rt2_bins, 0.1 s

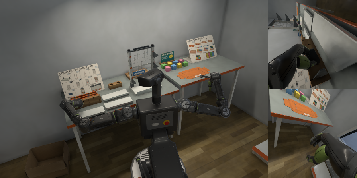R 289 -580 868, 7 -5 -100, 86 -50 8, 42, tips 15 18 124, 24 75 125, 6 75 125, -10 40 66, -21 39 59. L 402 635 805, 69 18 -70, -25 97 0, 0, tips 15 -40 125, 24 -54 126, 6 -53 126, -9 -40 59, -21 -40 54. Base. Camera -1008 273 1798, 84 -10 -53, -16 -98 -7

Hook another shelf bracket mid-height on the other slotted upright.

0 128 128 128 128 128 128 143 128 128 128 128 128 128 128 128 128 128 128 128 128 128 128 126 119 134 128 128 128 255 128 128 128 128 128 128 128 128 128 128 128 128 128 128 128 128 128 128
